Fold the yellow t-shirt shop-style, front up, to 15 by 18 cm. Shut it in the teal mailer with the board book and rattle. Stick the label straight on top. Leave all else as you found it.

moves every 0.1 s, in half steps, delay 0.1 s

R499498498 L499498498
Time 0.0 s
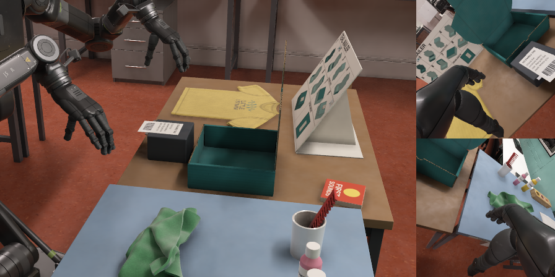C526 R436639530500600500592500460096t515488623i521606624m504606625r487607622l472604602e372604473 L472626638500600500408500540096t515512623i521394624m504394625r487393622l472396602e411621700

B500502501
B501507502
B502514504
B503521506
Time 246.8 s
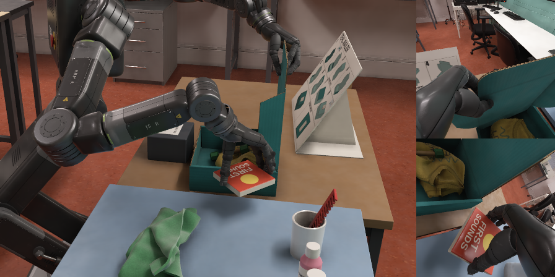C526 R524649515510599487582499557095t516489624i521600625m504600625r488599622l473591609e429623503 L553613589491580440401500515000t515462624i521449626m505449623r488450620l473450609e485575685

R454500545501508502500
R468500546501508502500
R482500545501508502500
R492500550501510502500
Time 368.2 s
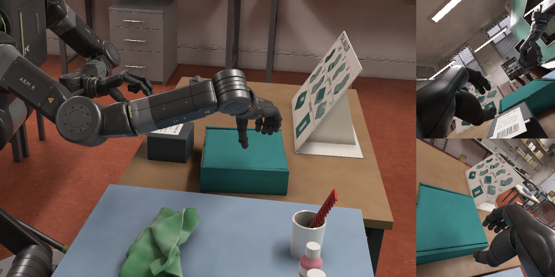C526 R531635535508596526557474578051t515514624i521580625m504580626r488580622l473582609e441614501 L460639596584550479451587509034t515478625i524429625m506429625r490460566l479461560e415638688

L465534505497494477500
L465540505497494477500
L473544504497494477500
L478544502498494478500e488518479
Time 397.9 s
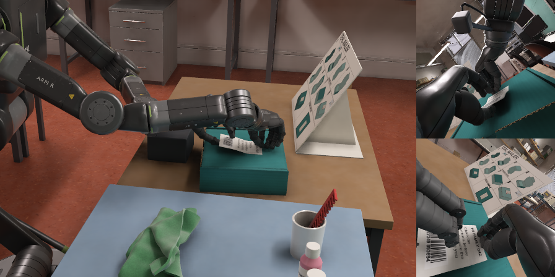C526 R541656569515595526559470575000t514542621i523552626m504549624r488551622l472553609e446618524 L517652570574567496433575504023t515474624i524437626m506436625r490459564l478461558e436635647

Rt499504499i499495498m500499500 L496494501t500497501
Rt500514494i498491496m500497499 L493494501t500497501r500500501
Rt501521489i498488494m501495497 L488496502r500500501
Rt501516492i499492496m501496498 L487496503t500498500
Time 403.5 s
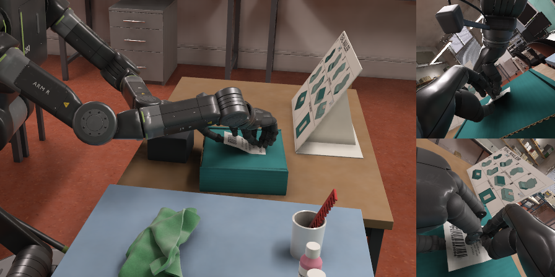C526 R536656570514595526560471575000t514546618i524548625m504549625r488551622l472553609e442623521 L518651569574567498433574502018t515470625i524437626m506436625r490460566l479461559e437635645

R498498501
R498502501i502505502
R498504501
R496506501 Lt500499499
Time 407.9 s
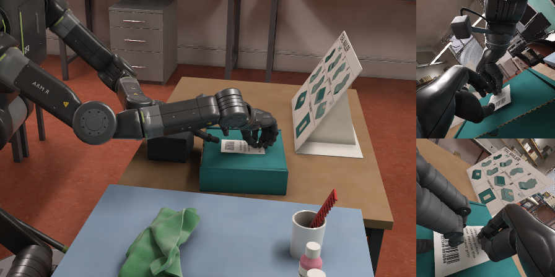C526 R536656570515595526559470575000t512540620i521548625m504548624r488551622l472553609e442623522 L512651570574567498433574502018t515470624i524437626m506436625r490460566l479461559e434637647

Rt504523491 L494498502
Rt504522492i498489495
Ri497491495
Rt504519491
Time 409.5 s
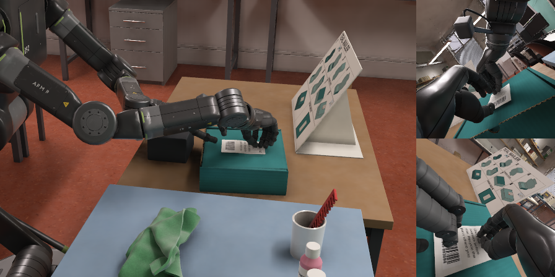C526 R537656570515595526559470575000t513542620i523550625m503550625r488551622l472553609e442623522 L511651571573568497432573504017t515470624i524438626m506438626r490460566l479461559e434637648

L499480540503520513500t500494500i500506500m500506500e512476570
Rm500501501 L499484547503522513500t500494500i500506500m500506500e511470581
Rt500505499i499497499m500500501 L502492550504524515500t500494500i500506500m500506500
Rt502515495i498491496m500497499 L501498553504526517500t500494500i500505500m500506500
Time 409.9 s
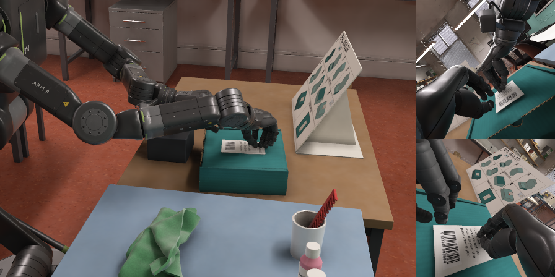C526 R537656570515595526559470575000t513542621i523550626m503550624r488551622l472553609e442623522 L511648579566574489427567516003t515463625i524445626m506445626r490460566l479461559e436633661

Rt504523490i497487494m501494498 L503500554504526517500m500502499
Rt504522490i497487494m501494497 L503502552504526517500t500492497i499505498m500504498r500500499
Rt504520491 L503504549504524517500t501488495i498507497m499506497r500500497l500500498
Ri496492496 L504510543504522515500t502479491i497510495m499510495
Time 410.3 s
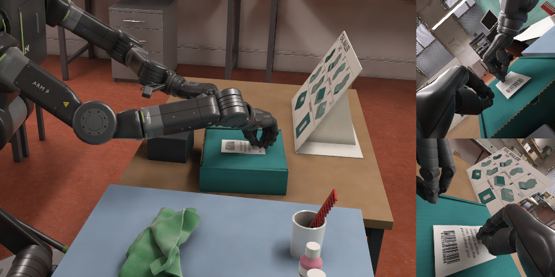C526 R537656570515595526559470575000t514550619i525544623m503550624r488551622l472553609e442623521 L511649590552583479424556533000t515458624i524450625m506449625r490460565l479461559e436623681

L504516533503518510500t501487495i498506497m499506497r500500497l501500497
Rt503515493i495493496m501493497 L502520524501512507500t500497500i499502500m500501500r500500497
L500520516499508506500r500500497l501499498
Rt501507497i496496498m501496499 L498514507t500498499i500502499r500500497l500500498
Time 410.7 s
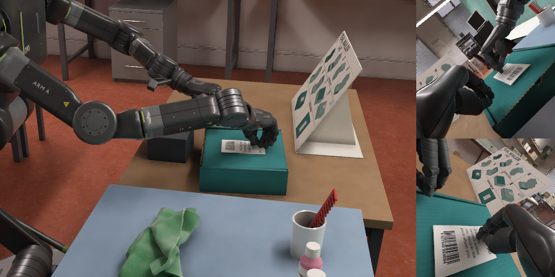C526 R537656570515595526559470575000t514552619i523546624m503550624r488551622l472553609e442623521 L512653595545586476424551540000t515457624i524449626m506450625r490460562l479461556e435619687

Rt501498500i499498500m501498500 Lt500498499i500501499m500501500r500499498l500499499
Rt500490502i501502501m501500501 L500500500t500498499r500499501l500500501
Rt499491502i501502501
Rt499491502i501502501m500500501 Lr500500502
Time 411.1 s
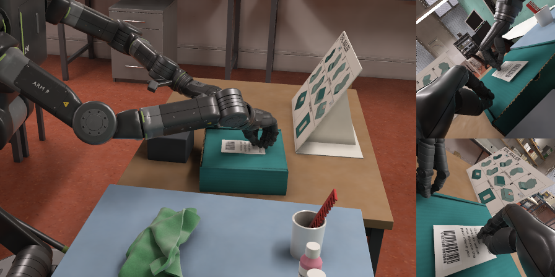C526 R537656570515595526559470575000t514550619i522547625m503550624r488551622l472553609e442623521 L512654596544586475424551541000t514459625i523451625m506450625r490459561l479460555e435619688

Rt498492502i501503501 Ll500500501
Ri501503501 Lr500500501
Rt497492501i502503501 L497498497r500500501e507492499
Ri502504501 Lm500501499e507492499
Rt497492501 L499496498503500500500
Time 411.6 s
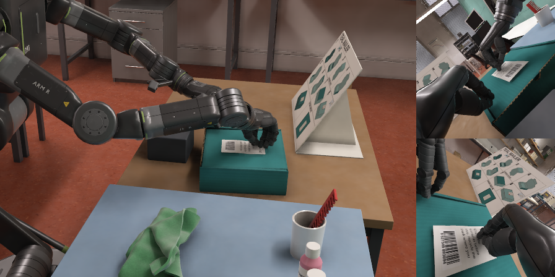C526 R537656570515595526559470575000t514549619i523547625m503549624r488551622l472553609e442623521 L512654596544586475424551541000t514459625i523451625m506450625r490459563l479460556e435618688

Ri502505502
Rt496492502m500502502 L499498498500500500500
Rt496492501i503506502
Ri503506502 L499500498
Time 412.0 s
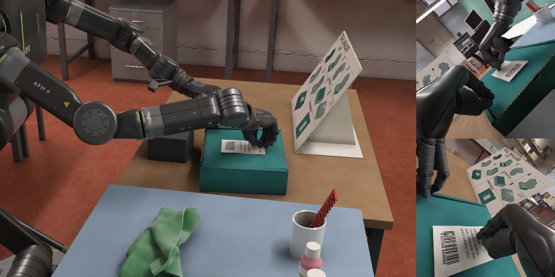C526 R537656570515595526559470575000t514548617i524547624m503548624r488551622l472553609e442624521 L512654596544587476424550542000t514459625i523451625m506450625r490459563l479460557e436618688

L497504500
L497508500t500497498
Rt496497501i499500500 L499508498
Ri498498499 L500508500
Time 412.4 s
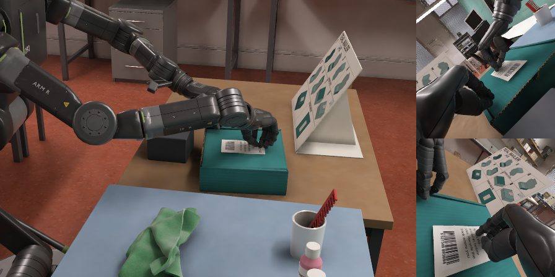C526 R537656570515595526559470575000t512542618i527552626m504549624r488551622l472553609e442624521 L511655596544587476424550542000t514459624i523452625m506450625r490459563l479460557e435618688

Ri497498499m500501501 L500508500t500496499m500502500r500500499l500500499
Rt498500501 L499510498r500500498
Ri498499500 L499512498t501489497i500502499m500505498
Lt502482492i499506497m499508495r500499498l501500498
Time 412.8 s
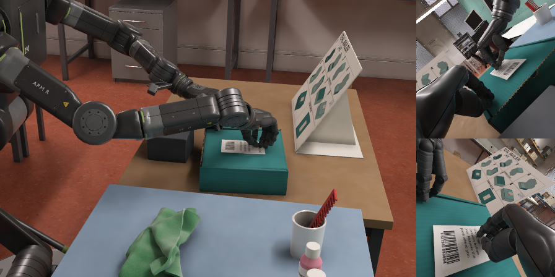C526 R536656570515595526559470575000t511541619i524550625m504549625r488551622l472553609e442624521 L512656596544586475424551542000t514459624i523452625m506450625r490459562l478460556e435619687

Lt502481491i498507496m499509494r500500497l501499498
Ri499498499 L502510499t502486494i499504498m499507496r500500497l501499498
L500510500t502487494i499503498r500499497l500499498
L500510500t501496498i500499500m500502499r500499497l500500498
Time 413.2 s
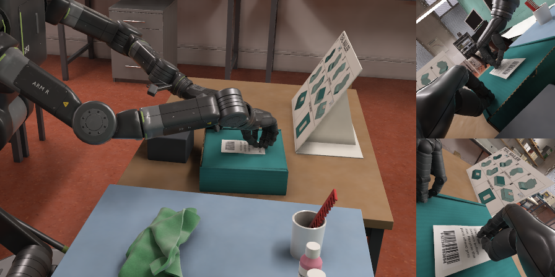C526 R537656570515595526559470575000t511541619i522549625m504549625r488551622l472553609e442624521 L512657596544586475424551542000t514455622i524453625m505451625r490459559l479459554e435620687

Ri499500500 Lt501490495i500501499m500505497l500500498
L500512500t501485492i499504497m499508495r499499498l500499498
Li499504497
Li499504498
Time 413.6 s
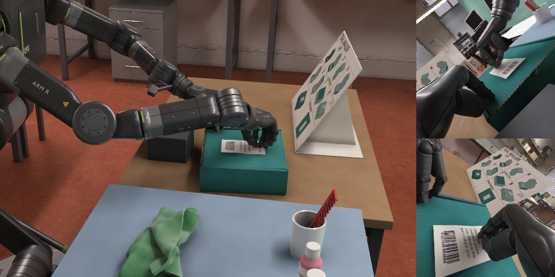C526 R536656570515595526559470575000t511541619i521549625m504550625r488551622l472553609e442624521 L511657596544586475424551541000t514455622i525453625m505450625r490458556l478459551e434620687

Li498503498
Lt503486494i498503498m502507497
Li498503498
Lt503486495i498503498
Li498504498m502507497
R493510501 L498510501
R490508500 Lt503485494i497504497
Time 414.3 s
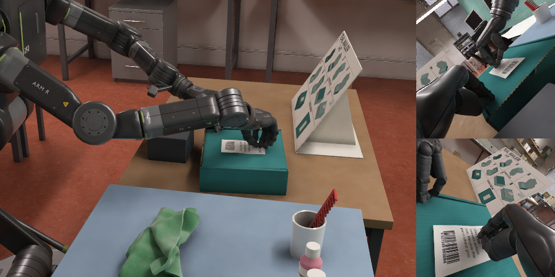C526 R536656570515595526559470575000t511541619i521549625m504550625r488551622l472553609e442624521 L512657596544586476425551542000t514452621i524455624m503451624r490457556l478458551e434620687

R486508501 Lm501508496
R483510501m500499500 L499512498t503485494i497505497
R483510501 Li498506497
R480510501t499500500 Li498506497m502508496
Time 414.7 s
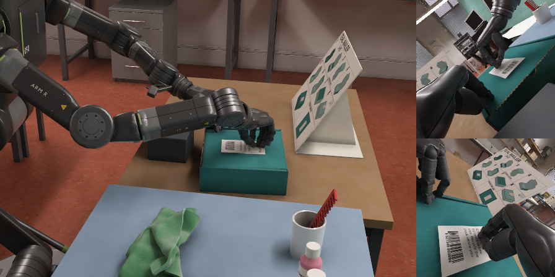C526 R534656570515595526559470575000t510541619i521548625m503551625r488551622l472553609e441625520 L512657595545586475425551542000t513451622i523454624m503451624r490457556l478458551e434620687

R480508501t500509497i499494498m501496498 Li498506497
R480508501t501519492i499489495m501493497 Lt504486494
R482508499t501519492i499489495m501492497
R482508499t500509497i499496498m500495498 Lt503487494i498506497
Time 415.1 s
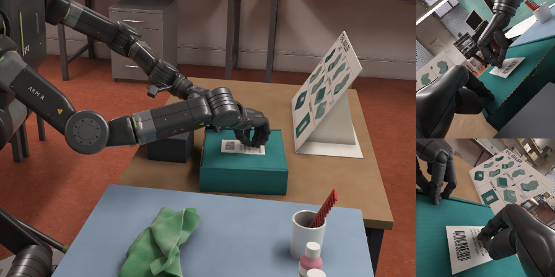C526 R531656570515595526559470575000t509546618i521544623m503552626r488551622l472553609e438628518 L512657596545586476425551541000t514451622i523453624m504451624r490457556l478458551e434620687

R480510501t500499500i499504501m501496498 Lt503488495m501508497
R480510501t500494502i500507503m501496499 Lr500500501l500501501
R480510501t500495501m501496499 Li498505497
R480510501 L499512498t503490496i498504498m501507497
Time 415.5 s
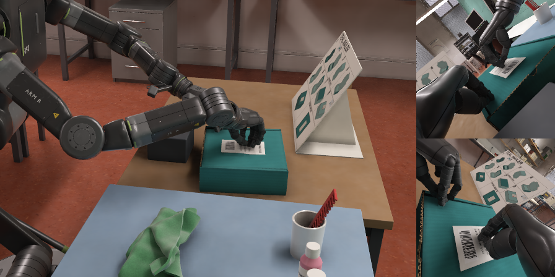C526 R528656570516595526559470575000t509545619i520545623m503553626r488551622l472553609e436630517 L512657596545586476425551541000t514451622i523453624m505451624r490457556l478458551e434620687

R480510501 Lm501506497
R480510501m501496498 Lm500507497
R480510501t501508497i499495498m501494497
R479508499t502518492i499490495m501492496
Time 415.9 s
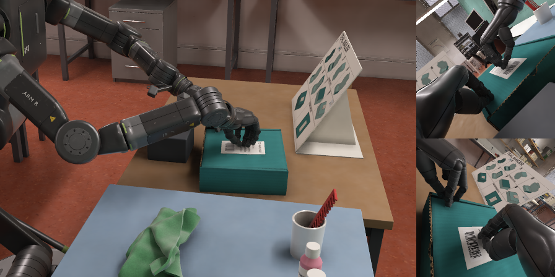C526 R525656571515595526559470575000t509542619i521548625m503552626r488551622l472553609e434633515 L512657596545586476425551541000t514451622i523453625m506450625r490457557l478459552e434620687

R480508501t501511496i499494497m501494497 Lt503489495i499506497m500508496
R482508499t500501500i500501500m501496499 Lt503488495l501500500
R482508499t500495502i500506503m501496499
R480508501 Lt502493498i498503499m500506498r500500501
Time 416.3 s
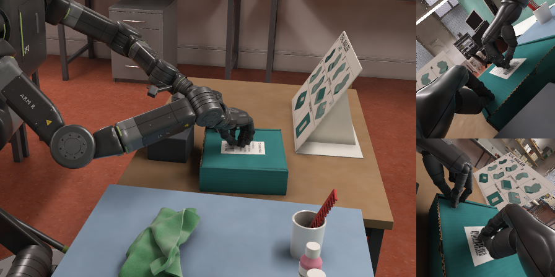C526 R521656571515595526559470575000t509546618i520544623m503553626r488551622l472553609e431635514 L512657596545586476425551541000t514451622i524453624m506450624r490457557l478459552e434620687

R480508501 Lt502494498m500505498l501500501
R480508501 Lt502495498i498502499
R483508501 Lt502493497i498505498m500506497r500500501
R481508502 Lt502491496i498506497m500507497
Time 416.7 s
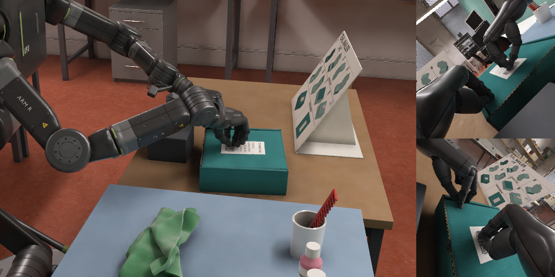C526 R518656571515595526559470575000t509543620i521548625m504552626r488551622l472553609e429636512 L512657596545586476425551541000t514451622i523452625m506450625r490458558l479459552e434620687

R480508501 Lt502490496i498506497
R480508501 Lr500500499
R482508499t500500501 Lt502492497i498505498
R484508500 Lm500506497
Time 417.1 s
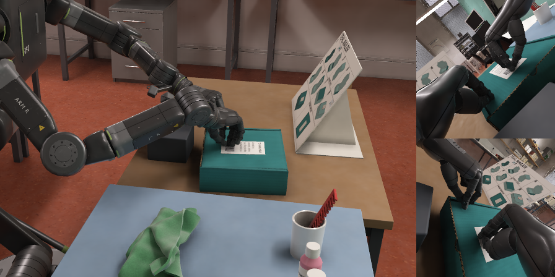C526 R515656571515595526559470575000t509542620i521548625m504552626r488551622l472553609e427638511 L512657596545586476425551541000t515451622i523452625m506450625r490458558l479459553e434620687

R487508500 Li499504498
R490510500 Li499505498
R492508499
Lt501496499i498503499m499505498r500500501
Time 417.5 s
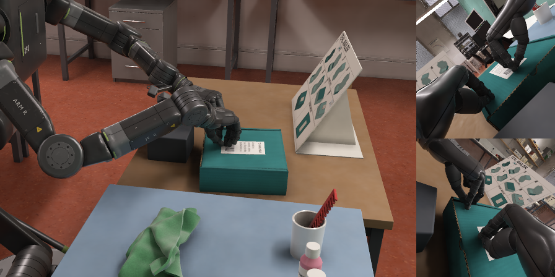C526 R513656571515595526559470575000t509543620i521548625m503552626r488551622l472553609e425639510 L512657596545586476425551541000t515451622i524452625m506450625r490458558l479459553e434620687

R496508501 Li498502499l500501501
hold
L499514498t502493497i498505498m500507497
R496508498
R497508493
R496508485 L499512498
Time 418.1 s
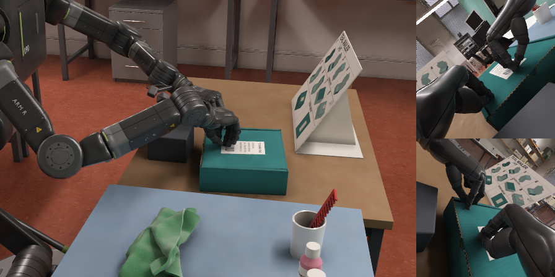C526 R513656571515595526559470575000t509543621i521548625m503552627r488551622l472553609e425639510 L512657596545586475425551541000t514451622i523452625m506449625r490458559l478460553e434621687

R497510480 Lt502492497
R500510474t500501500 L499514498l500499499
R503508475
R508508475 Lt502493497
